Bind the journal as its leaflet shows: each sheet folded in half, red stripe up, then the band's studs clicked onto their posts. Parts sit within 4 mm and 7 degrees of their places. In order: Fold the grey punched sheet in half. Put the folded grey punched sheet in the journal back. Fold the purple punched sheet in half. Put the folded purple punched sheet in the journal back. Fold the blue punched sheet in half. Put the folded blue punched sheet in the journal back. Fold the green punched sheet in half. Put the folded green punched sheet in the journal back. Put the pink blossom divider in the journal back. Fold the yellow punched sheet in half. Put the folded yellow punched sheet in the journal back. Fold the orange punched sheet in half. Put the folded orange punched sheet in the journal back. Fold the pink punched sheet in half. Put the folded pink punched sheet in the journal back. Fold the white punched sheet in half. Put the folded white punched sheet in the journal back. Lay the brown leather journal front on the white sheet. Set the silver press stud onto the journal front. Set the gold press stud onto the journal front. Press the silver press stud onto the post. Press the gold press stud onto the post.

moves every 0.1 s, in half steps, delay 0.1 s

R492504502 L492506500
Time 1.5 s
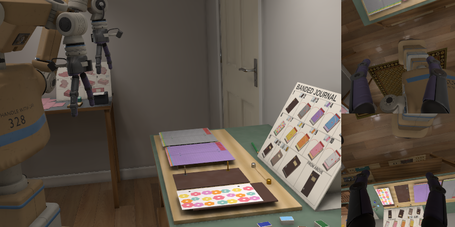C512 R434543511503600499510501599126t500426646i500574647e378472480 L434524605503600502487502401126t500575646i500426647e379465633

R490512504e539528522 L492512496e534516468
R492528502e557554513 L494528498e537530470
R494542500e562572511 L496542498498500502500e539546472
R492544502e545566518 L498544492498504502500e539550472
R490534502e529546523 L496534490498508498500e537542472
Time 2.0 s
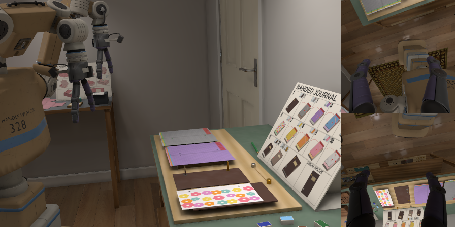C512 R434549512503600499511501599126t500426646i500574647e385482477 L435530604502600501486501401126t500575646i500426647e381471633

Re523528525 L492520492498506498500e535528476
L492508496498502500500
R490506502
hold
hold
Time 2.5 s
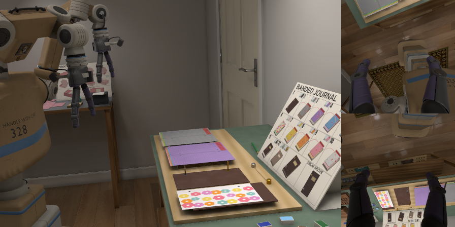C512 R434551512503600499511501599126t500426646i500574647e385484477 L435532603503600500483501401126t500575646i500426647e381473634

hold
B503502502
B509507505
B516512509
B522516512
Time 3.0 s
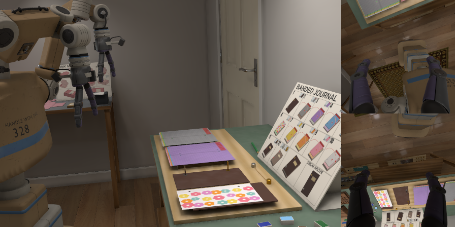C512 R438551515503600499509501600126t500426646i500574647e390484481 L438532606503600500485501401126t500575646i500426647e384473637

L494508504 B527520516
L490506503 B533525519
R492504503 B537528521
B539530523
B541531525
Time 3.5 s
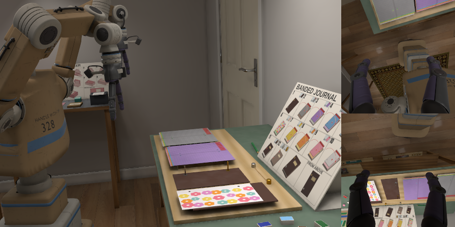C512 R458551534503600499502501600126t500426646i500574647e415484497 L451532626503600500492501400126t500575646i500426647e398473651

L514508502500496502500 B542532525
R525512498 L523510506501492504500 B542532524
R516502499 L510502510502492502500 B541531523
R500494500500500498500 L493492505 B539529522
L490492500 B534525520
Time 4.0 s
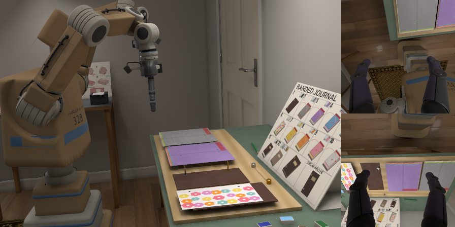C512 R486552560502600499493501600126t500426646i500574647e445485521 L470533652502600501506501400126t500575646i500426647e416474668

B529522517
R497498495 B524518513
B517513509
B510507506
hold
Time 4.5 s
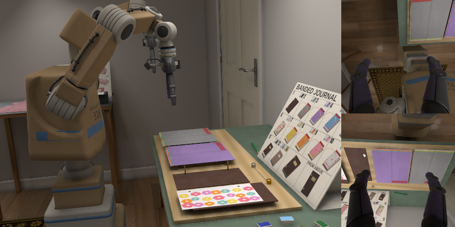C512 R498551574503600499489501599126t500426646i500574647e459485533 L478533665502600501510501401126t500575646i500426647e423474678

hold
hold
hold
hold
E490503
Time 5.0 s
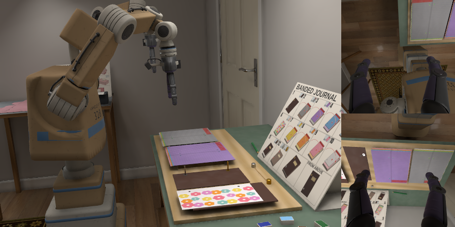C512 R498552574503600500489501599126t500426646i500574647e460485533 L478532665502600501510501401126t500575646i500426647e423474678

E465509
E434517
E411523
E409524
E430518
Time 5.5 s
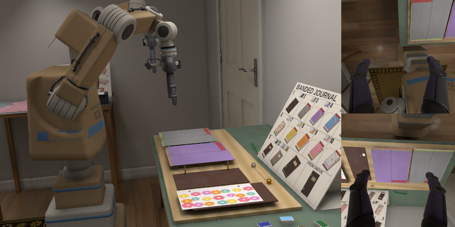C512 R498551574503600500489501599126t500426646i500574647e460485533 L478532665502600501510501401126t500575646i500426647e423474678

hold
hold
hold
hold
hold
hold
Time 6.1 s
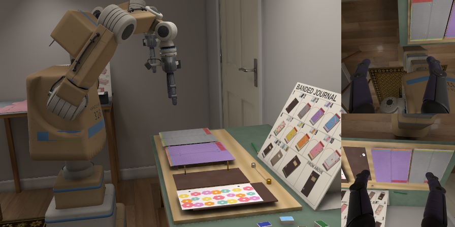C512 R498551574503600500489501599126t500426646i500574647e460485533 L478532665502600501510501401126t500575646i500426647e423474678

hold
R503504504501480496500t500512500i500488500e495496497 L509510496497504496500t500488500i500512500
R505512507500458490500 L521522494492510491500e511512545
R508518511497446486500t500511500i500489500 L529528494489514488500t500489500i500511500e513516557
R511520512497438484500t500507499i500490499 L535532491487514486500t500493499i500510499
R514524511497432484500t500506500i500491500 L540536488485516485500t500494500i500511500
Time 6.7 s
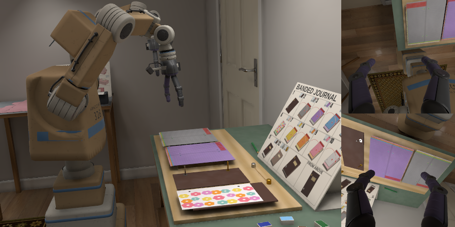C512 R501556576513599501446506584100t500441646i500558647e459485530 L486540663510599492499492400100t500560646i500442647e426477689

R514526511495428483500t500505500i500496500 L542538488485518485500t500495500i500511500
R513526512492424479500t500501500i500499500 L542540488485518485500t500494500i500512500
R513526512487420478500t500503501i500488500 L544544487484518483500t500493500i500512500
R513528514486418478500t500501500i500498500 L546546487482520481500t500492500i500511500
R513530514483416477500i500498500 L550548484482520481500t500492500i500510500
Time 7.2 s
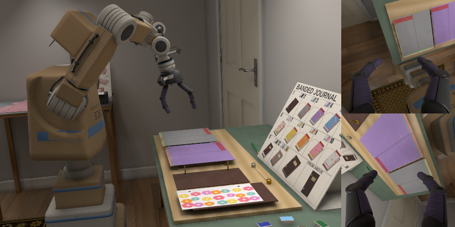C512 R506565580529596506406527523088t500445647i500549647e460486528 L499552659521595475480480404073t500549646i500459647e433487703

R515532513478414474500t500502499i500504499e503502504 L552552484482520481500t500492500i500505500
R514534511476416472500i500503500e502502508 L550550484482522481500t500492500i500504500
R515536513472416471500i500502500e506504511 L547550482482522479500t500492500
R514536511469416469500e511508514 L547550482482520479500t500501500i500503500
R513536512467418468500e511508516 L549552480482520481500t500495499i500512498
